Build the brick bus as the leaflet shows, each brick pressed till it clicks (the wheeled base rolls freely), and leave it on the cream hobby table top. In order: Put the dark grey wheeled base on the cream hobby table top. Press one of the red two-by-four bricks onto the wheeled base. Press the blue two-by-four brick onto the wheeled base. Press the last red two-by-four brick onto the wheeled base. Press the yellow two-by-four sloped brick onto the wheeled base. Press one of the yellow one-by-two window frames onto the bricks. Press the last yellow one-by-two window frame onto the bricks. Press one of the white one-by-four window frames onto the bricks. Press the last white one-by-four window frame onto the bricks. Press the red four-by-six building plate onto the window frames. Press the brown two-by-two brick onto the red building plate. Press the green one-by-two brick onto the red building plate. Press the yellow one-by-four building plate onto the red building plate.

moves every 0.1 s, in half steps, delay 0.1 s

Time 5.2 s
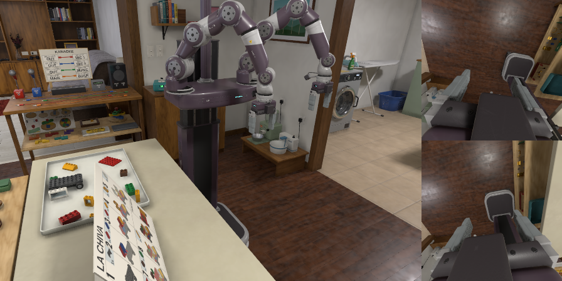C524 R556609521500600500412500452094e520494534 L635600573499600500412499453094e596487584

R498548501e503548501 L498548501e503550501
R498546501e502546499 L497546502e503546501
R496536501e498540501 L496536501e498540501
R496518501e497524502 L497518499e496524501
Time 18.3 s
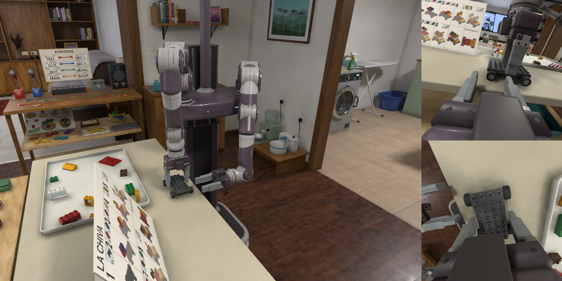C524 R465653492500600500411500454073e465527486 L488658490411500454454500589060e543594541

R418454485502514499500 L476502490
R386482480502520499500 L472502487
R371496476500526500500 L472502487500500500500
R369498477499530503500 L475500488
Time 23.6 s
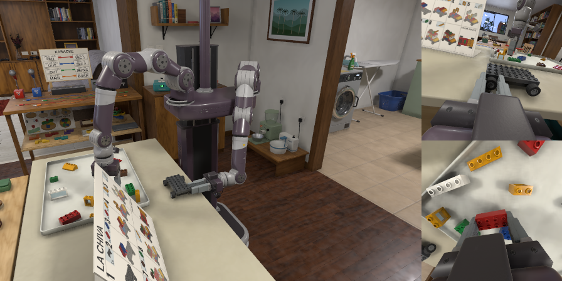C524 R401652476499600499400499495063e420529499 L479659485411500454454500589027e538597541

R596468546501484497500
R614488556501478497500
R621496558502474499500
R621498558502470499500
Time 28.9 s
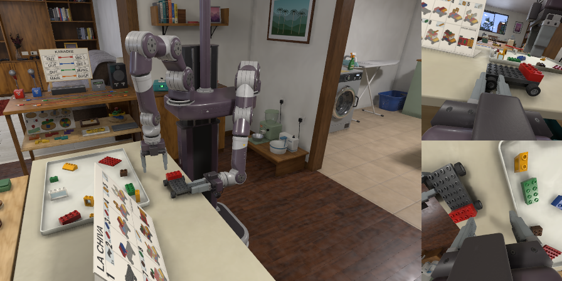C524 R435645499501600500402501480077e435518500 L479659486411500454454500589027e538597541

R368504480501554502500
R370504482499554503500e431518537
R368506480498550501500e437524535 Le501504509
R369508484499544503500e440534528
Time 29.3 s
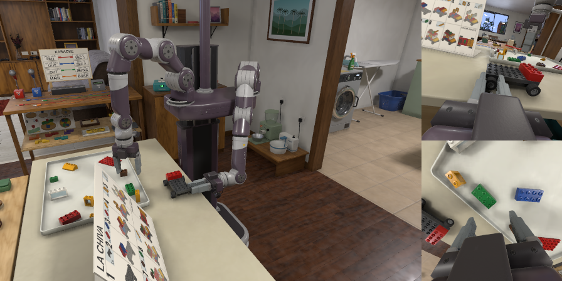C524 R408646495501600500401501517077e420522507 L479659486411500454454500589027e538597541

R385516486501534502500
R407526490501524502500
R442532493
R474532498499504503500
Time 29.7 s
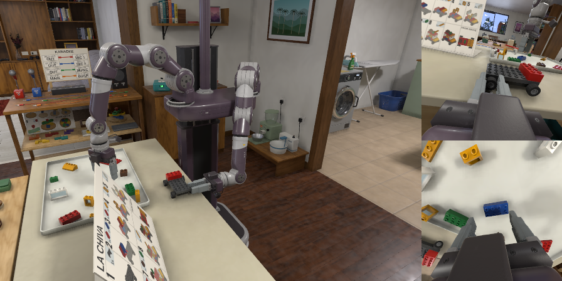C524 R389651492501600500406501534077e411530510 L479659486411500454454500589027e538598542

R493520500
hold
R501500502
R501500502
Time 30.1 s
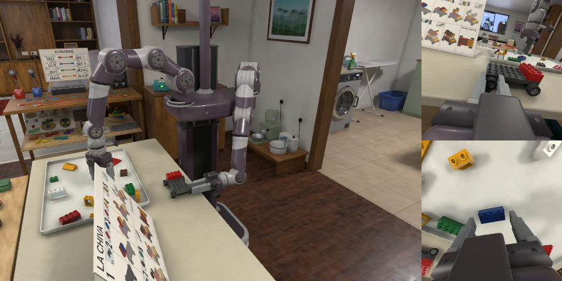C524 R388654492500600500406500535077e410533509 L479659486411500454454500589027e538598542

hold
hold
R501514502
R503528501
R503532501
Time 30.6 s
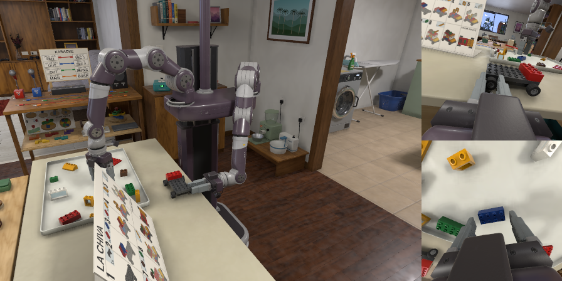C524 R388656492500600500406500535077e409536509 L479659486411500454454500589027e538598542

R503526501
R501516502
R501506502
hold
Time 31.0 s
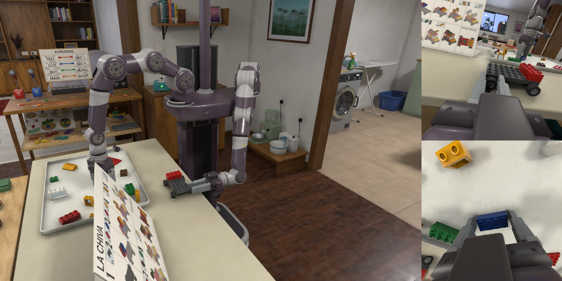C524 R388661491500600500406500535077e408539508 L479659486411500454454500589027e538598542

R501498502500502500460
R501498502500502500460
R500498500500500500460
R501498502498498501490
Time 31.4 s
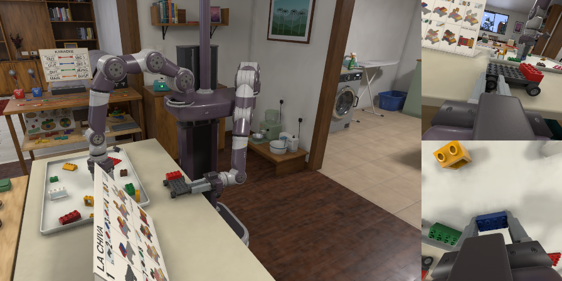C524 R388661492500600500407500536063e408539508 L479659486411500454454500589027e538598542

R501498502498500501490
R501498502500500500490
hold
hold
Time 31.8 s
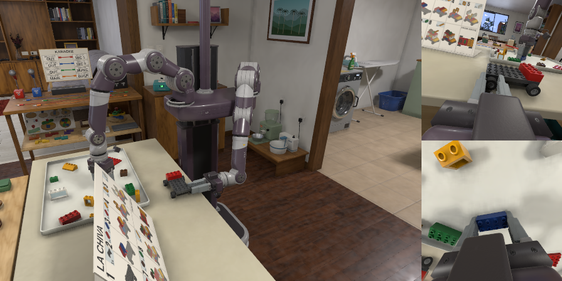C524 R388661491500600500406500535063e408539508 L479659486411500454454500589027e538598542

hold
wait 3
R501478502
R504454502
R517426501500498500500
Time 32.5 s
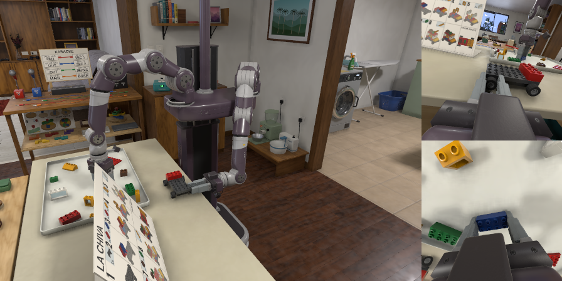C524 R388658491500600500406500535063e409535509 L479659486411500454454500589027e538598542

R540416502500492500500
R583436505500480500500
R621468505502468499500
R641486506501458497500
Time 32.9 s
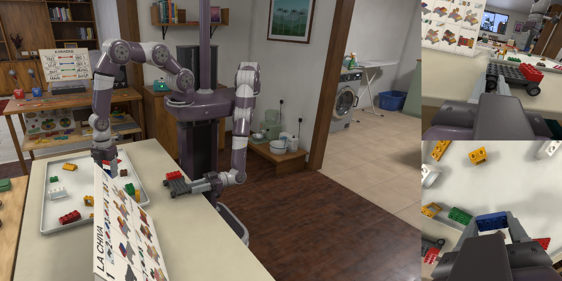C524 R400645492499600499403499526063e420521508 L479659486411500454454500589027e538598542

R646490506501450497500
R645492508501446497500
R645494508502446499500e589486457
R644494507502448499500e601490456
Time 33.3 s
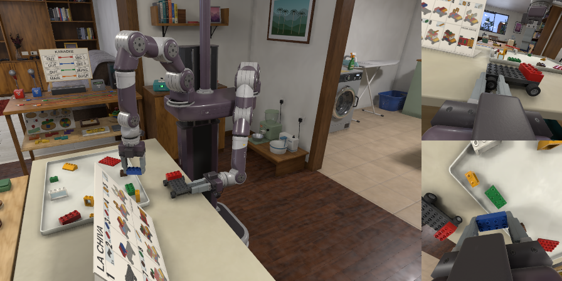C524 R430643493500600499400500491063e437517500 L479659485411500454454500589027e538598542

R640494505502452499500e612494466
R630498507501460497500e610500477
R612504509499470498500e597506483
R577516506498482497500e568518483
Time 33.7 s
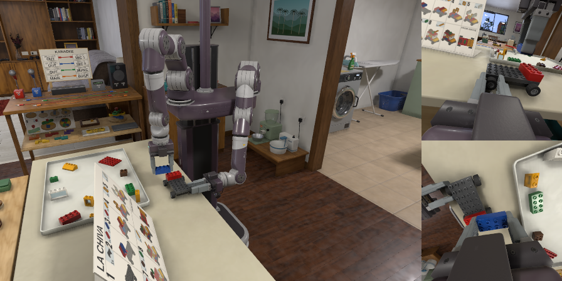C524 R457643494499600500408499461063e460516494 L479659485411500454454500589027e538598542

R544522504501490497500e538524482
R518516502501496497500
hold
R502500503
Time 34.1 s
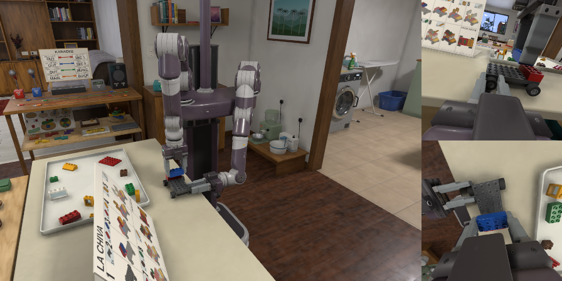C524 R465646494500600500410500456063e465519492 L479659485411500454454500589027e538598542

hold
hold
hold
R502504499500498500500
R502510499
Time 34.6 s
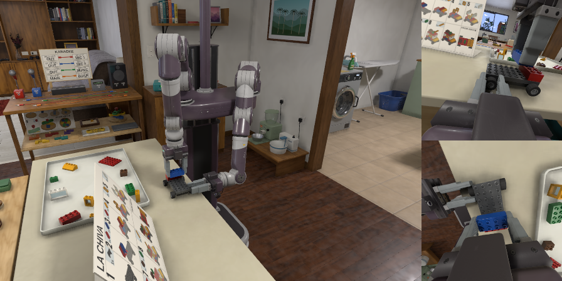C524 R465647494500600500411500455063e465520492 L479659485411500454454500589027e538598542

R503518501500498500500
R501522502
R501520504
R499514506
